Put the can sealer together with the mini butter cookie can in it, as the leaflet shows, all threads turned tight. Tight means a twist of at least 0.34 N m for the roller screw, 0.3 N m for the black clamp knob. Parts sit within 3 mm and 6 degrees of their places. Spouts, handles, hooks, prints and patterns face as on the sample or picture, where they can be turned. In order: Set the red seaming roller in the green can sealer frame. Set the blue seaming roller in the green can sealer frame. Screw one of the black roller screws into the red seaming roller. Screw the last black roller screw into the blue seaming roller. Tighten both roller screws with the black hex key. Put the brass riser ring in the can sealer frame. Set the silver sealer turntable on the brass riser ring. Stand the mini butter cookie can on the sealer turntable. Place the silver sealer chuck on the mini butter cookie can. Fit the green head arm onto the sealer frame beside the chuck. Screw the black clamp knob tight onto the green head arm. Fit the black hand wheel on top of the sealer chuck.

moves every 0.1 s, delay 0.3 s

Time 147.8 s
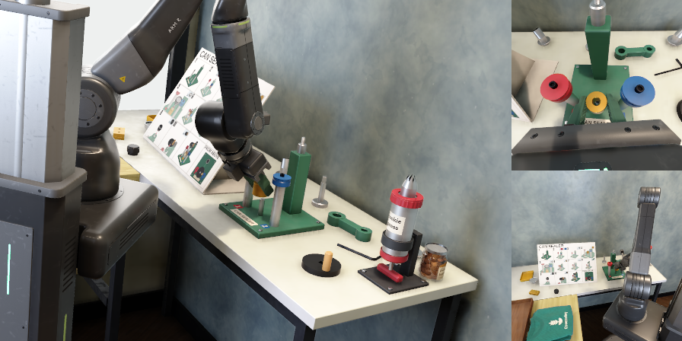C519 R526640628551574544566500425035e495503591

R499512500
R499515500
R499516500
R499515500
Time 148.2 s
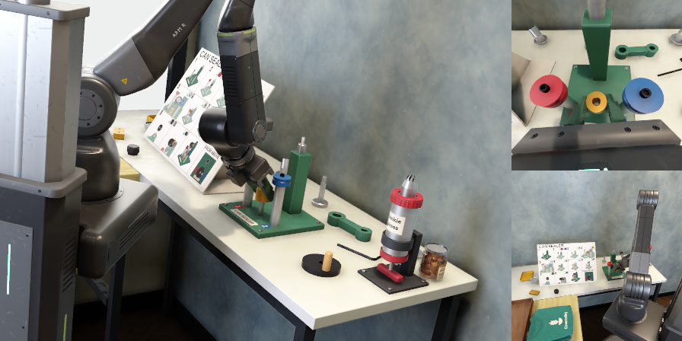C519 R527644629551574545566500425035e500507592

R499511500
R499507500
R499503500
hold
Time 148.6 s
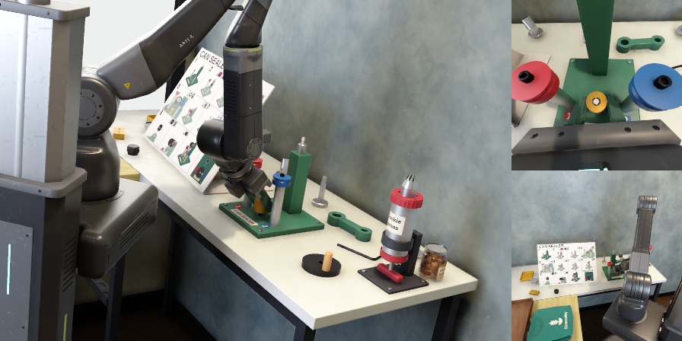C519 R527651629551574544566500425035e509515592

hold
R499500500500500500511
hold
hold
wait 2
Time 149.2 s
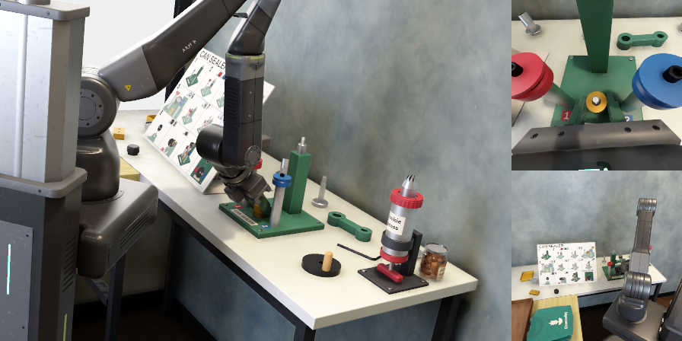C519 R527653629551574544566500425035e511518591

hold
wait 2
R495497496
R489493491
R479488486
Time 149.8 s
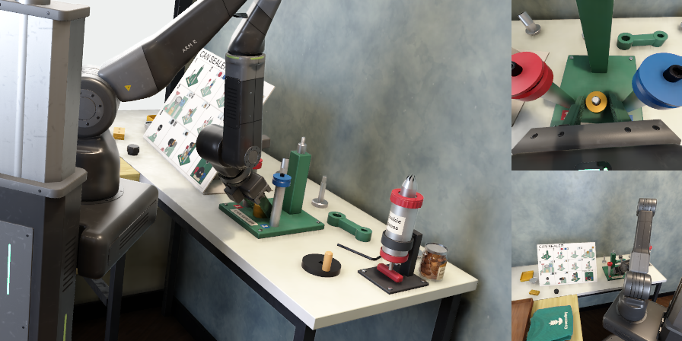C519 R527653629551574544566500425046e511518591

R471484486501499499530
R468482501502492498500
R467482520503485497500
R465483536504481496500
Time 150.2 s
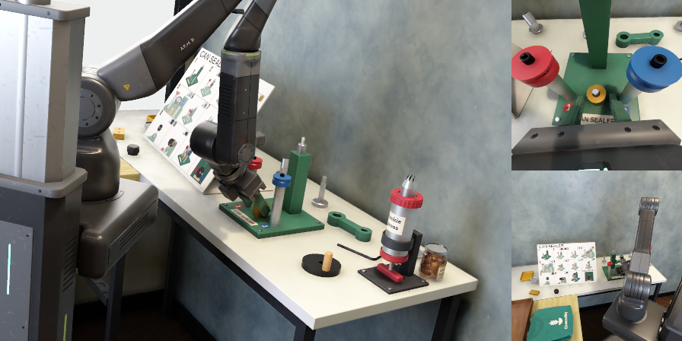C519 R522650625551574544566500425046e510515588

R464483543505479496500
R464483546506479497500
R464484546506479497500
R464485547506479497500
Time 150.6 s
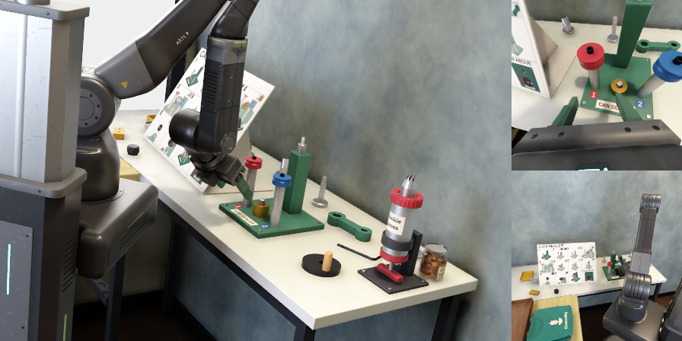C519 R508643631544570556579500438076e505511589

R465487548505479498500
R465490547500479500500
R466493547494478501500
R467496547491478501500
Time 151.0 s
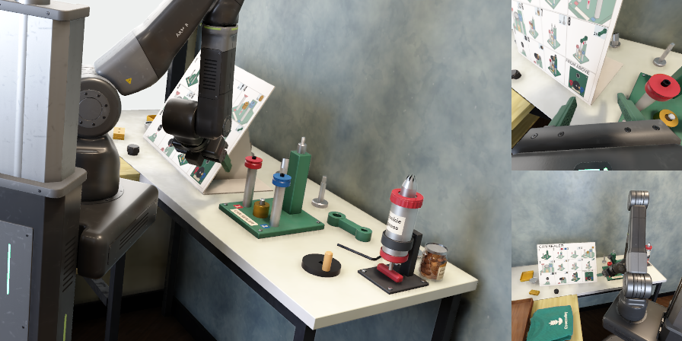C519 R493636652527562573594500466076e497507605

R469498547490478500500
R471499546490478499500
R471499546490479499500
R471499546490479498500
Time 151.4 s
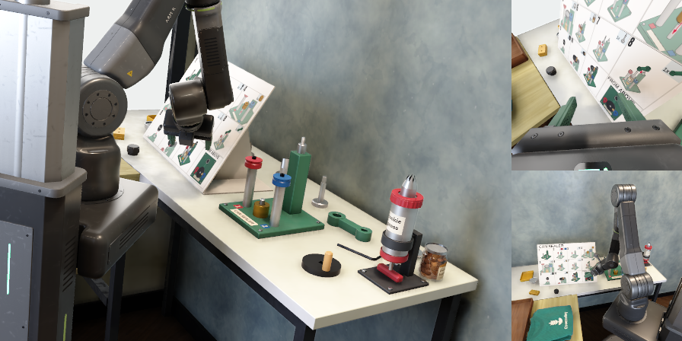C519 R478633672502567574600500498076e476499621

R472499546490478496500
R473500545490477495500
R473500545490476495500
R474499544490476494500
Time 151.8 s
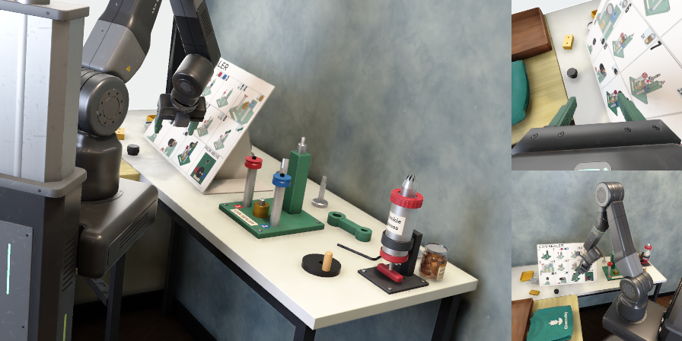C519 R465632693481577560595500531076e458498632

R474499544491476492500
R476500544492475491500
R478501545493474490500
R482504546494472489500
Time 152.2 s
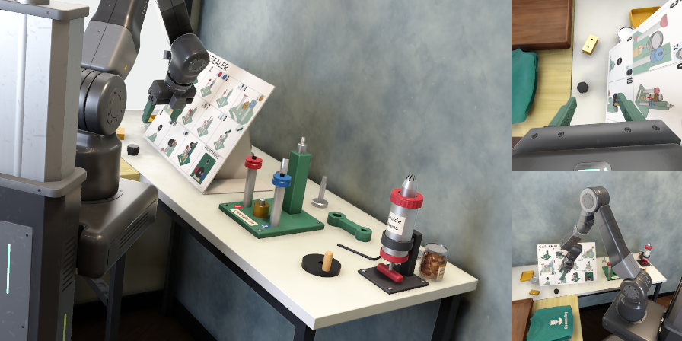C519 R453632713469587538578500563076e447503645

R486507547494473488500
R492510547494486489500
R497512546496503489500
R503514543496522490500
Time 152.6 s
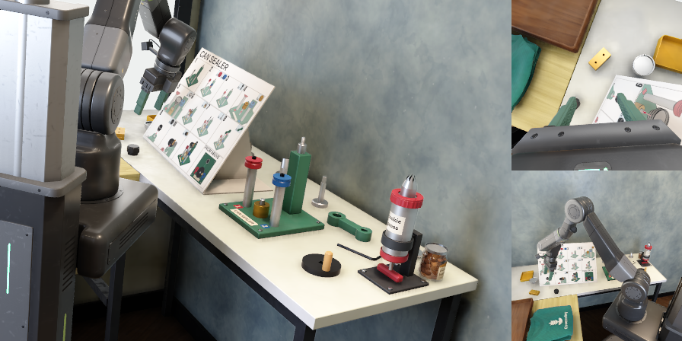C519 R443633734472595515547499588076e439514660

R506516541496536491500
R509518538495541493500
R510518533495539494500
R510514523496530496500
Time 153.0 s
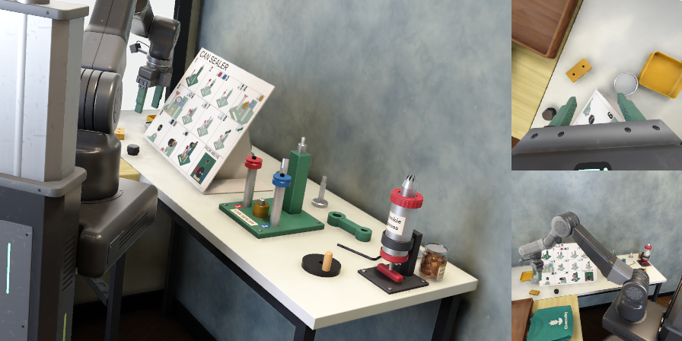C519 R441639754488599506548501588076e432530674

R507508513498519497500
R504502505499509499500
hold
hold
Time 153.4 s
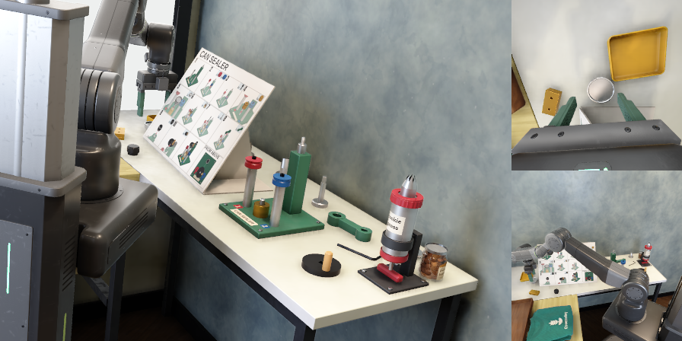C519 R445646768499600501587500550076e430549684

hold
hold
hold
hold
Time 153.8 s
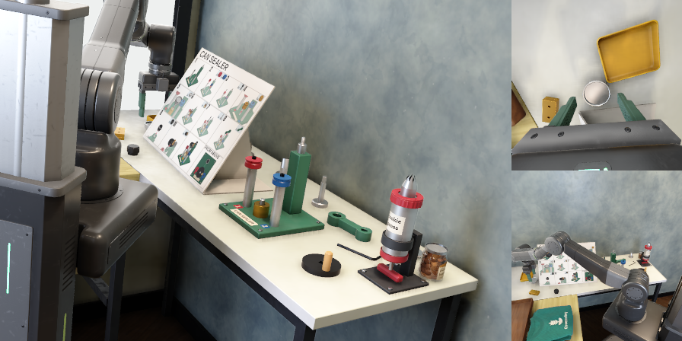C519 R446647770500600500590500543076e431553686

R501499498
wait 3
R500505500
R500512500
R500517499
